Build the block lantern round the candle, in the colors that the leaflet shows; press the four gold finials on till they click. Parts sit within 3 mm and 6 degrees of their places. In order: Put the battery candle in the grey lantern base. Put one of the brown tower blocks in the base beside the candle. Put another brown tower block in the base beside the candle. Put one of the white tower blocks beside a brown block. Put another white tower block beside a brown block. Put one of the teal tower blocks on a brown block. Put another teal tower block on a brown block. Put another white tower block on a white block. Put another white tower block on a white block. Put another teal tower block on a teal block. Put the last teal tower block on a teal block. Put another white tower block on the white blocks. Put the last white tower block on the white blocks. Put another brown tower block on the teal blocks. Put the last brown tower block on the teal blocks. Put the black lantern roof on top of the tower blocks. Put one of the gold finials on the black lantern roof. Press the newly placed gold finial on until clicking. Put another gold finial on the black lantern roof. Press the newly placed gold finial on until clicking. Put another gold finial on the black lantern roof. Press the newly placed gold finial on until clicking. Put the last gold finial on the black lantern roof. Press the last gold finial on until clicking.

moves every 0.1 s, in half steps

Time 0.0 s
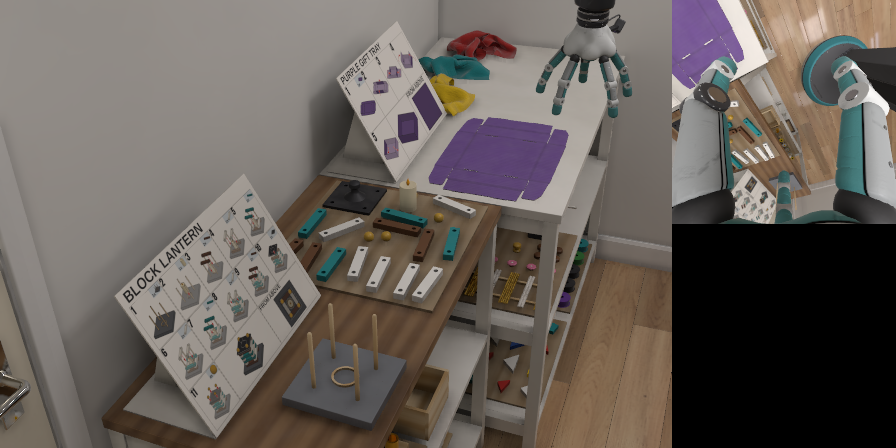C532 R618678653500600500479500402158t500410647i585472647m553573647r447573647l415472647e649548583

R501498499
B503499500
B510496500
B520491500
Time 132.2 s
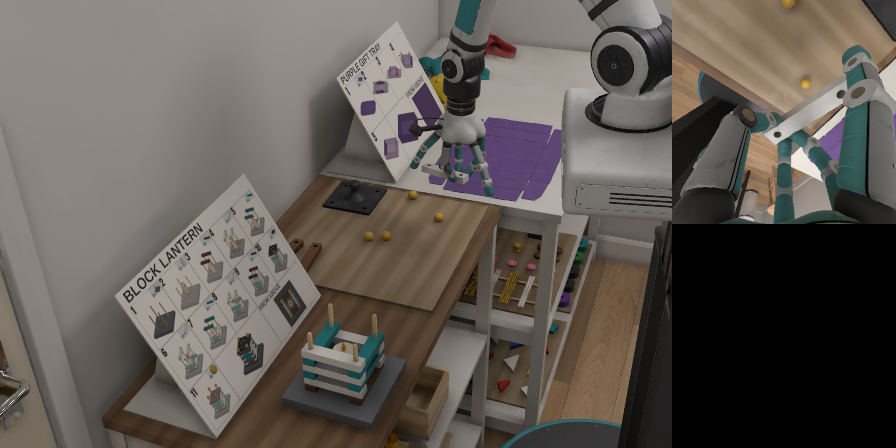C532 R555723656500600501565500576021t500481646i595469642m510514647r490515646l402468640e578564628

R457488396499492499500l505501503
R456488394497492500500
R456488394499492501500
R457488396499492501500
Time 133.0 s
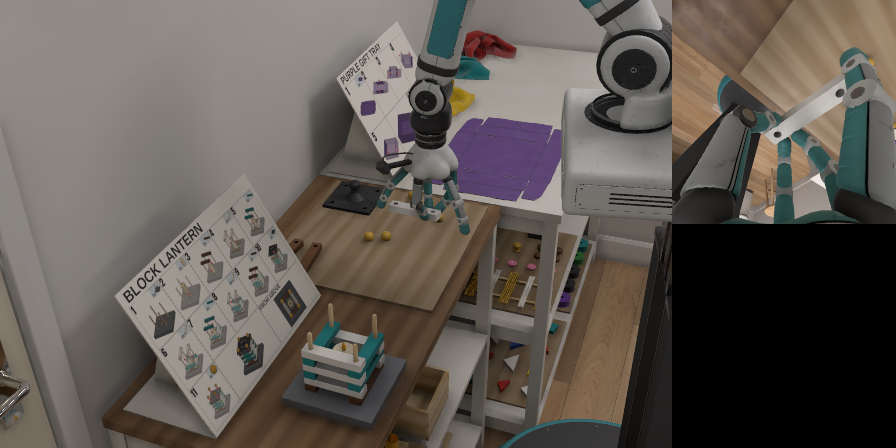C532 R536718611500600501555499584020t500480646i593469643m510514647r490515646l407469643e567559600

R456490397499492501500
R456492397497492500500
R456494397497492500500t500505498m498494497r500496499
R456496397499492501500
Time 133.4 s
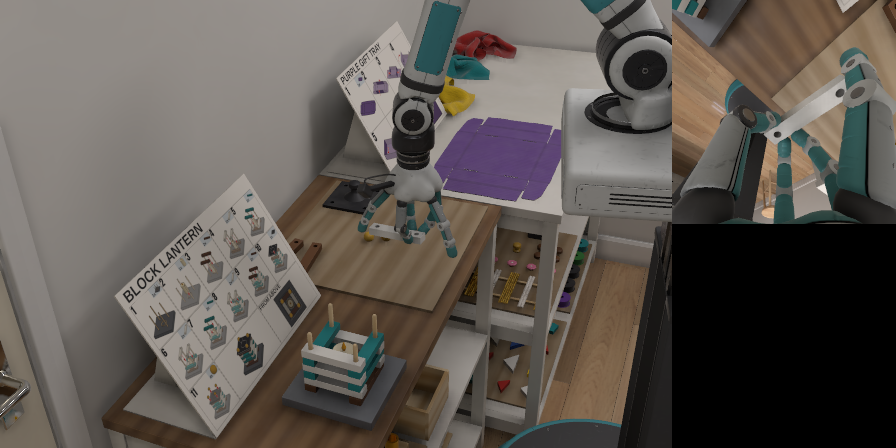C532 R526717589500600501550499587020t500480646i593469643m510514647r490515646l407469643e564559586

R456498397499492501500
R456500397499492501500
R456502397497492500500
R457504399497492500500
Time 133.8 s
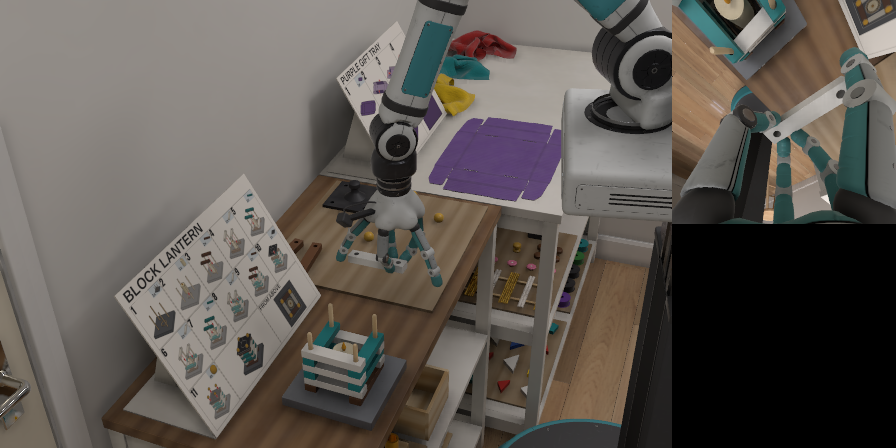C532 R516717566500600501544499590020t500480647i593469643m509514647r489514646l407469643e560563573

R455506400499492501500
R458506403
R467506422m499494497
R477504445499498501500
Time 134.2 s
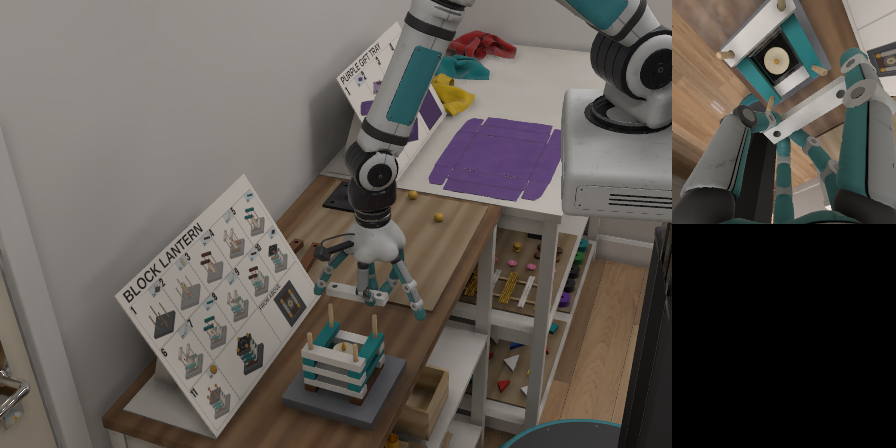C532 R507719546500600501541499591020t500480647i593469643m509514647r489514646l407469643e557568562

R490502471
hold
hold
hold
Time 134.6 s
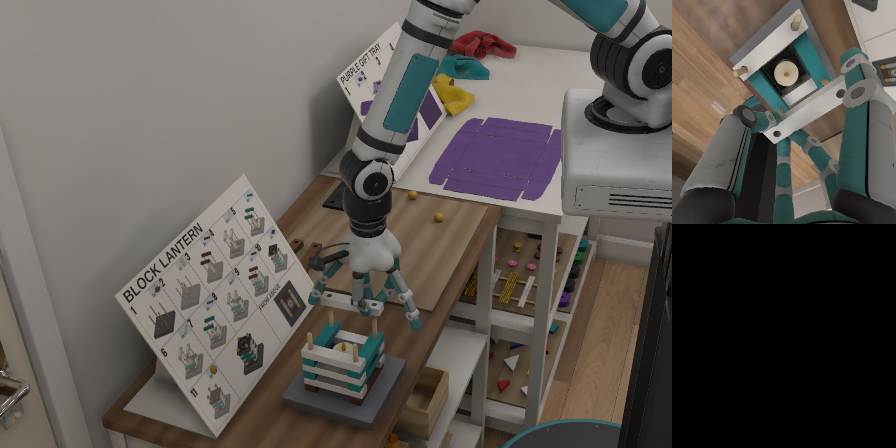C532 R506719542500600500540500591020t500480647i593469643m510513646r489514646l407469643e556570560

hold
hold
R503496506
hold
hold
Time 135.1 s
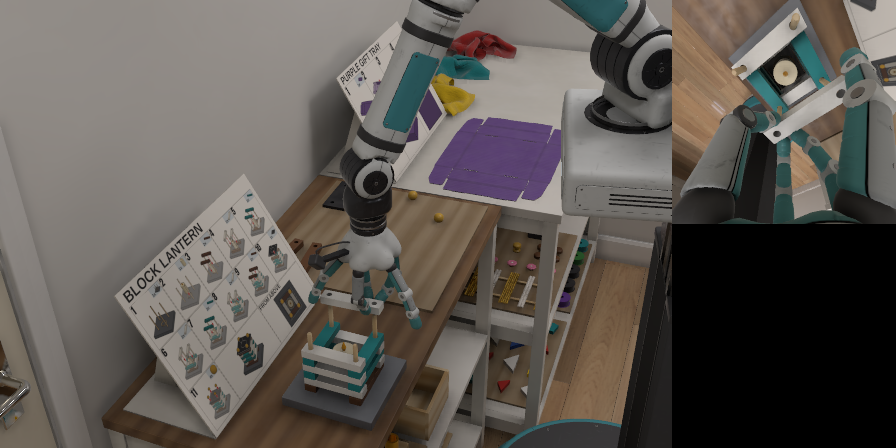C532 R506719543500600500540500591020t500480647i593469643m510513646r489514646l407469643e557569561

hold
R500506503500502500500
R501514504
R501518504500502500500
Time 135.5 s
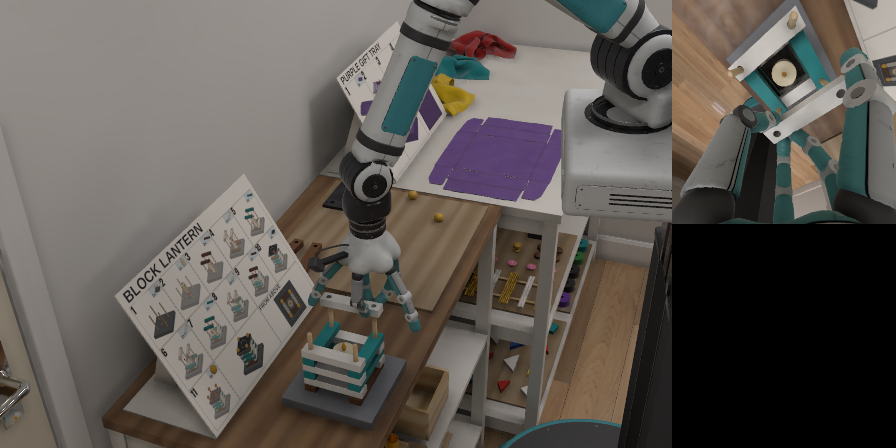C532 R505721543500600500541500591020t500480647i593469643m510513646r489514646l407469643e555570561

R503520503
R504532502
R504544502t500505498m500495498r500498499
R501548501t500502499m500498499r500499499
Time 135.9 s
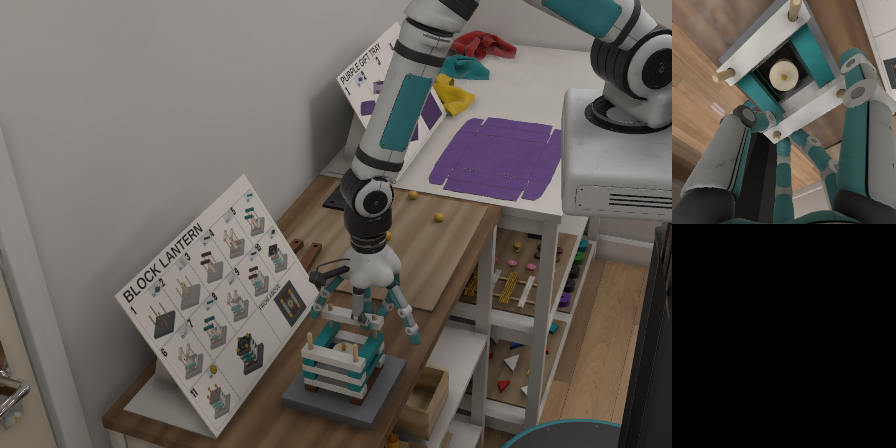C532 R506729543500600500542500591020t500479647i593469643m510513646r489514646l407469643e552575559

R501540501t500499500m500501500r500501500
R503522503r499501500
Rt500499500m501501500
Rr499501500
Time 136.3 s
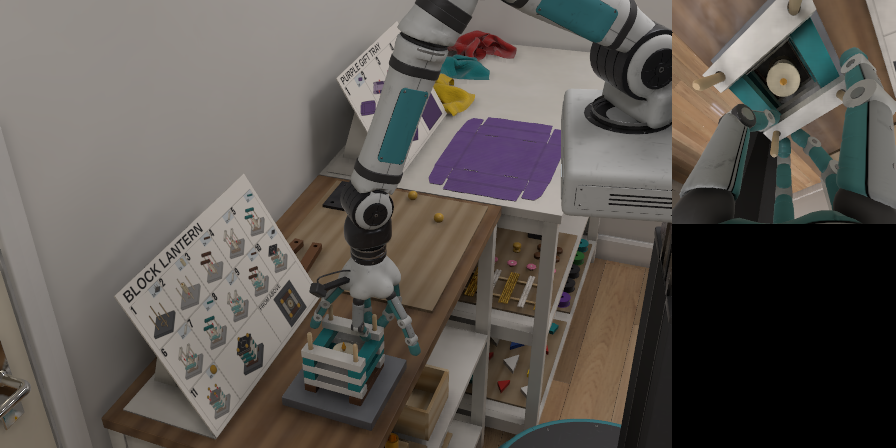C532 R505733543500600500542500591023t500478647i593469643m510515647r489515646l407469643e549579558

R503498500t500498500m502502500r498502500
hold
Ri502499499m502502500r498502500l498499499
R501486501t500500499i511497494m502503500l489497493
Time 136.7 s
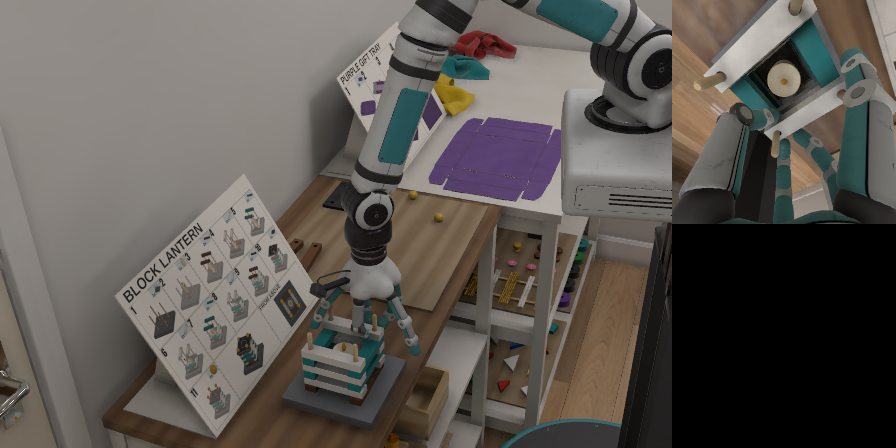C532 R505733543500600500542500591028t500476647i594469642m512517646r487517646l406469643e549580558

R501466501i515495490r499501500l487496492
R503438503l487496491
R504412504t500501500r500501500l490497492
R499408523500498500500i504499496
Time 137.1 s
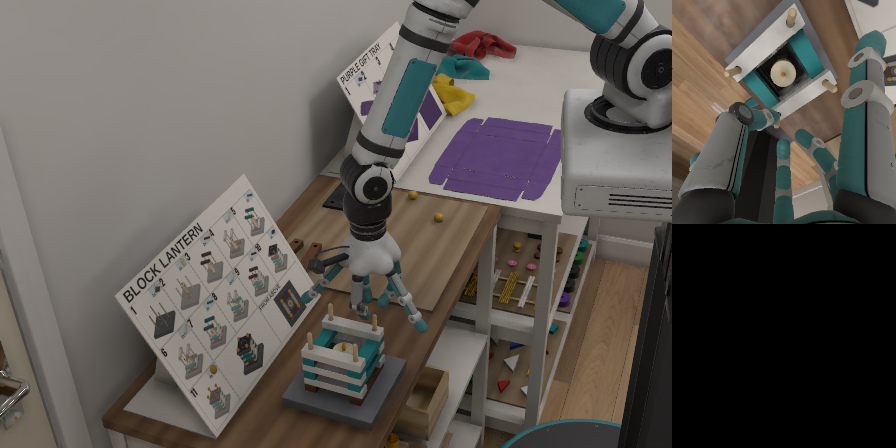C532 R505719543499600500541500591030t500477646i606465635m513519646r486518646l393465634e555571561

R492426556500494500500i503499497
R486456583499484499500i504499496
R482482597499474499500i504499497
R482496600501468499500
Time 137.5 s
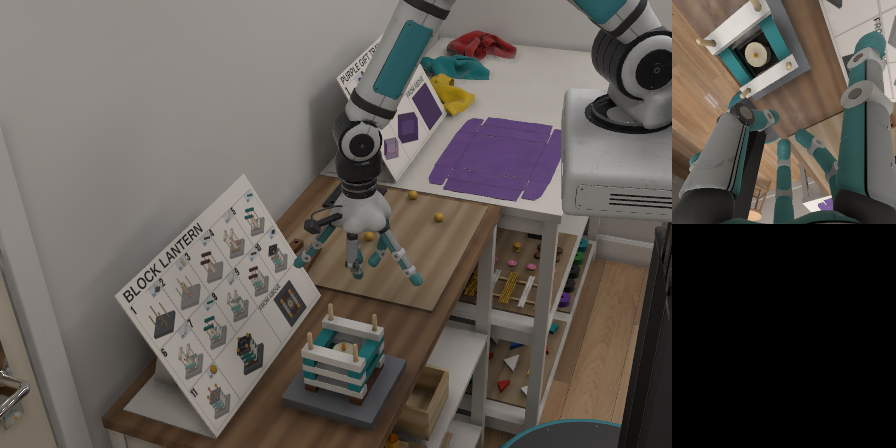C532 R502711561500600499528501596029t500477646i606465635m513519646r487518646l392465634e559564571

R482498600503464500500
R484500598501462501500i504499497
R484504598500462500500i504499496
R485510597500462500500i504499496
